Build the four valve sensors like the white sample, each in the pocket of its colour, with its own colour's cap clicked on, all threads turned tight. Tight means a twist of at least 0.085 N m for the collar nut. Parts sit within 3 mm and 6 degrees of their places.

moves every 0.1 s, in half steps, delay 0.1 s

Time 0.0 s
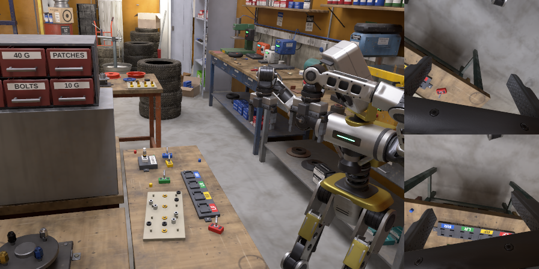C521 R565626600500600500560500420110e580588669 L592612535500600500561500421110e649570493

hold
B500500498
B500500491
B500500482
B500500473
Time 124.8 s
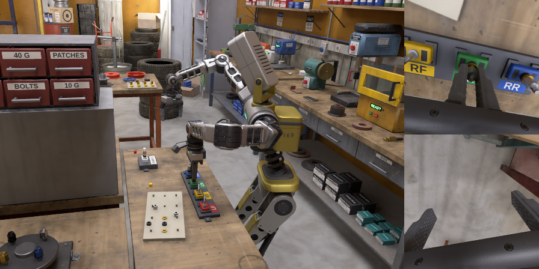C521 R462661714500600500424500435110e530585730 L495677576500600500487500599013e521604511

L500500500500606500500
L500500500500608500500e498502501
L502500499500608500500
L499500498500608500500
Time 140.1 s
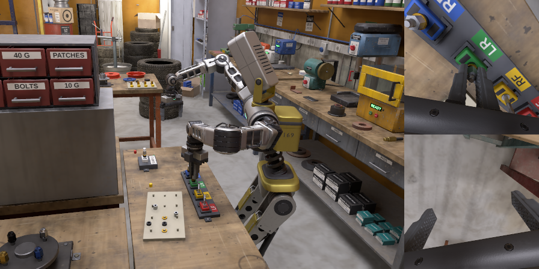C521 R462661714500600500424500435110e530585730 L495678576500600500565500424013e521608511

L500500500500602500500
L500500500500602500500e498504501
L500500500500604500500
L500500500500604500500e500500500
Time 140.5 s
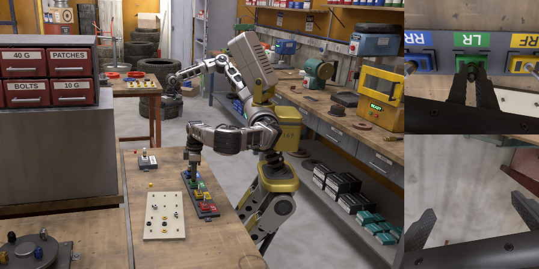C521 R462661714500600500424500435110e530585730 L495678576500600500493500400013e521608510

L500500500500602500500
L500500500500602500500
L500500500500596500500e501502497
L500500500500560500500
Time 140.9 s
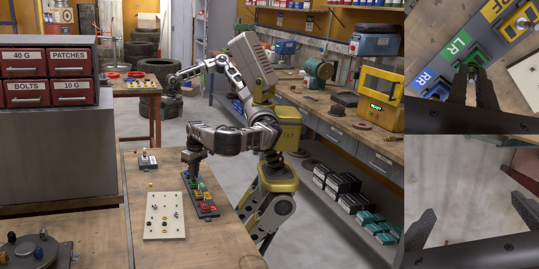C521 R462661714500600500424500435110e530585730 L495678576500600500425500434013e521609510

hold
hold
hold
L500500500500500500511
hold
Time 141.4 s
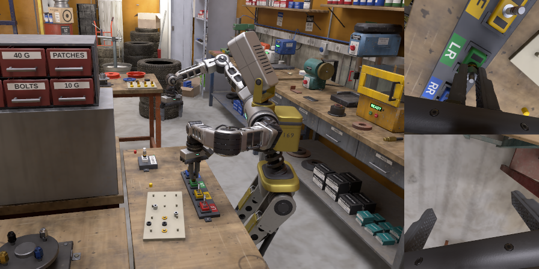C521 R462661714500600500424500435110e530585730 L495678576500600500415500447013e521609510

hold
hold
L500500500500476500500
L500500500500432500500
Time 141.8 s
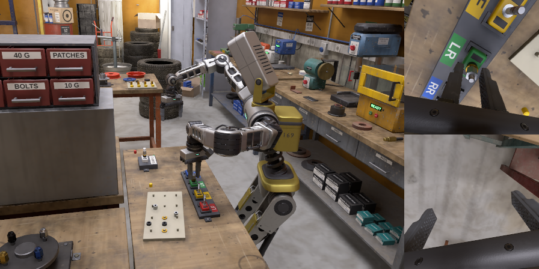C521 R462661714500600500424500435110e530585730 L495678576500600500415500448024e521609510

L500500500500404500500e501494502
L500500500500396500500
L500500500500396500500
L500500500500394500500e499494503
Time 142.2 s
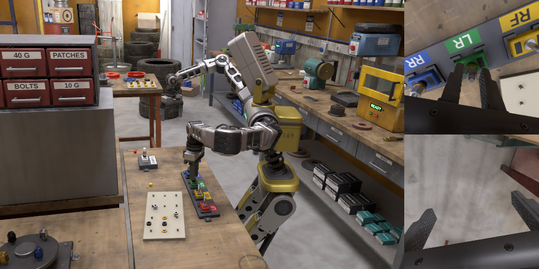C521 R462661714500600500424500435110e530585730 L495678576500600500472500404024e521609510

L500500500500394500500
L500500500500394500500
L500500500499394498500e497496504
L500500500499396498500
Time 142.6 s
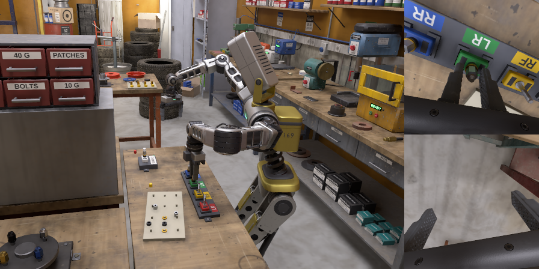C521 R462661714500600500424500435110e530585730 L495678576499600500541500409024e521608510

L500500500500396500500
L499500498500394500500e501496502
L500500500500394500500
L500500500500394500500e501494502
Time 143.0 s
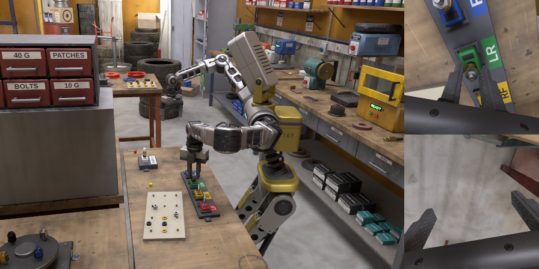C521 R462661714500600500424500435110e530585730 L495678576500600500597499476024e521607511

L500500500500394500500
L500500500500394500500
L500500500500396500500e500492504
L500500500498396501500
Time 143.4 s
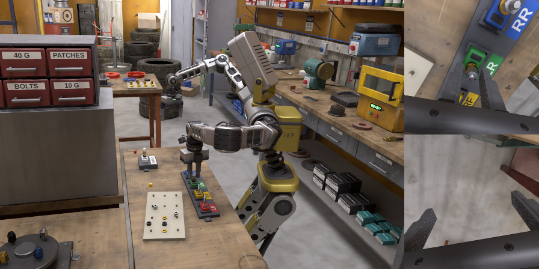C521 R462661714500600500424500435110e530585730 L495678576500600500584500554024e521607511

L500500500499394498500
L500500500500394500500
L500500500500394500500e501492502
L500498500500394500500
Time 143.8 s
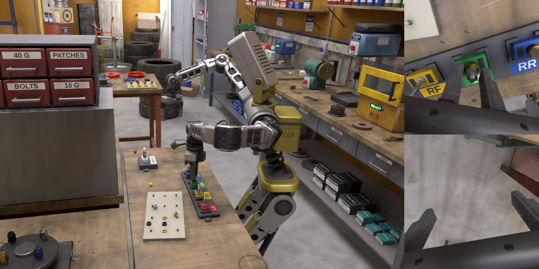C521 R462661714500600500424500435110e530585730 L495678576500600500520500598024e521606511

L500500500500394500500
L500500500499396498500e501492502
L500500500499396498500
L500500500500394500500
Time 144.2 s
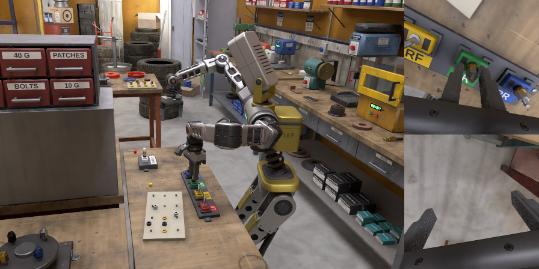C521 R462661714500600500424500435110e530585730 L495678576500600501452500588024e521604511

L500500500500418500500
L500500500500462500500
hold
hold
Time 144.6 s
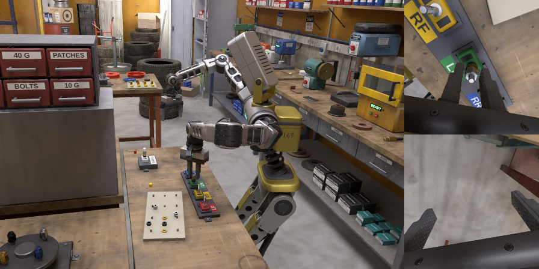C521 R462661714500600500424500435110e530585730 L495678576500600501412500547024e522604511

L500500500500500500476
hold
hold
hold
L500500500500510500500
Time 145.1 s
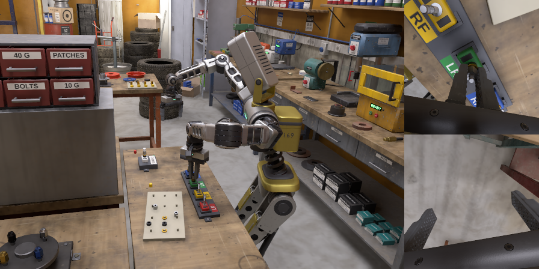C521 R462661714500600500424500435110e530585730 L495678576500600501412500547013e522604511

L500502500500524500500e499494503
L500502500500548500500
L500502500500578500500
L500502500500598500500
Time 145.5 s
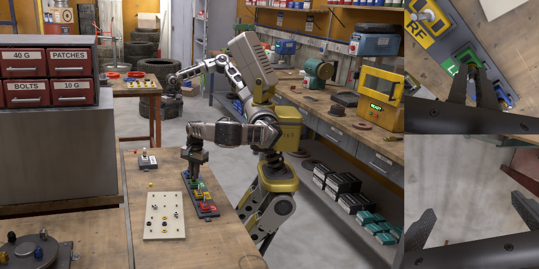C521 R462661714500600500424500435110e530585730 L495678576500600501423500564013e521603512

L500502500500602500500e499504498
L500502500500602500500
L502502499500602500500
L502502499500602500500e498506501
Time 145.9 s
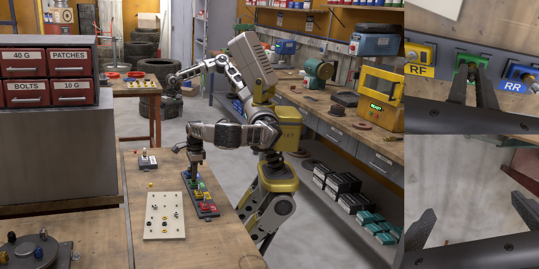C521 R462661714500600500424500435110e530585730 L495678576500600500478500598013e521604512

L500502500500604500500
L500502500500604500500e498502501
L499502498500602500500
L499502498500602500500
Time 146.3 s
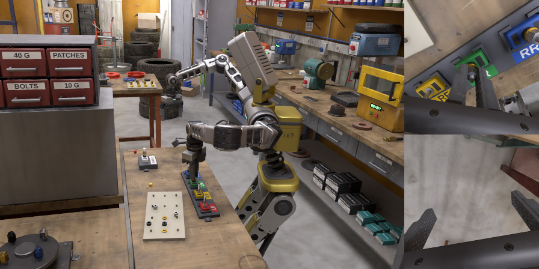C521 R462661714500600500424500435110e530585730 L495678576500600500554500584013e521605511

L499500498500602500500e501504497
L499500498500602500500
L500502500500602500500
L500502500500604500500e501500497
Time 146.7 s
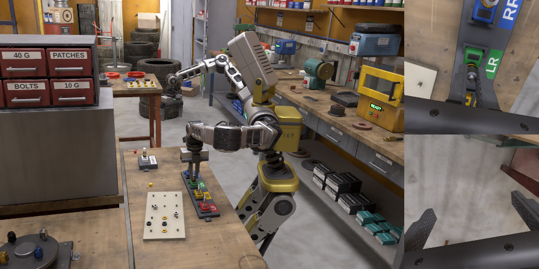C521 R462661714500600500424500435110e530585730 L495678576500600499599500512013e521607511

L500500500502604499500
L500500500502602499500
L500500500500602500500e501502497
L500502500501602502500
